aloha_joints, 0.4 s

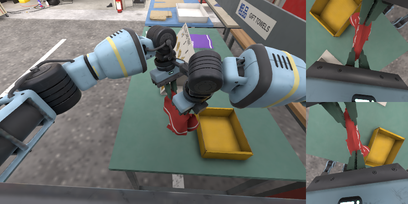R joints 103 31 -86 117 73 -93 52, 447 -97 1016, 27 -1 -96, 52 -84 16, 4. L joints 98 5 -75 67 -91 90 92, 521 -52 1018, -11 -25 -96, -52 84 -16, 11. Torso joints 476. Base. Camera 143 4 1395, 66 3 -75, 5 -100 0
[1.717, 0.082, -1.313, 1.171, -1.584, 1.564, 1.607, 0.10, 1.804, 0.541, -1.503, 2.034, 1.266, -1.617, 0.906, 0.03, 0.476, 0.000, 0.000, 0.000]

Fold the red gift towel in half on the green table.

[1.707, 0.055, -1.293, 1.167, -1.615, 1.479, 1.767, 0.06, 1.825, 0.637, -1.511, 2.030, 1.273, -1.601, 0.635, 0.00, 0.476, 0.000, 0.000, 0.000]
